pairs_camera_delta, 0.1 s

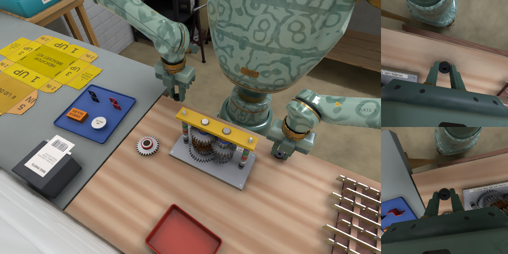R -43 -102 733, 3 58 81, 88 37 -29, 26. L 273 81 685, 2 59 81, 88 38 -30, 27. Base. Camera 625, -2 -59 -81

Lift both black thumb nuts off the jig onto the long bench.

R: position x=+1 y=+30 z=+41 rotation rx=-0.6 ry=+0.7 rz=+1.2 grip=-26 | L: position x=+0 y=+1 z=+1 rotation rx=-0.1 ry=+0.0 rz=-0.1 grip=-26
